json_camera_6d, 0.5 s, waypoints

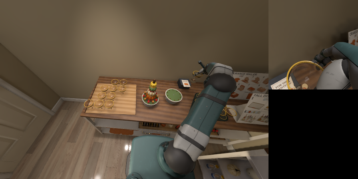R 618 -150 864, -17 26 95, 92 -30 25, 73, tips 15 2 125, 21 92 126, 4 90 125. Base. Camera 858, 0 -64 -77
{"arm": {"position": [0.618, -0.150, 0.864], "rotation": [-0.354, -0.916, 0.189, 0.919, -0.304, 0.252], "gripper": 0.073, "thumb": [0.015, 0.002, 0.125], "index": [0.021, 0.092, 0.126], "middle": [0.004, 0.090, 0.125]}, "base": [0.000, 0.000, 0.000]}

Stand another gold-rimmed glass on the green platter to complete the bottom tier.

{"arm": {"position": [0.730, -0.101, 0.841], "rotation": [-0.229, -0.949, 0.218, 0.967, -0.196, 0.163], "gripper": 0.058, "thumb": [0.016, 0.019, 0.124], "index": [0.021, 0.081, 0.126], "middle": [0.004, 0.082, 0.125]}, "base": [0.000, 0.000, 0.000]}
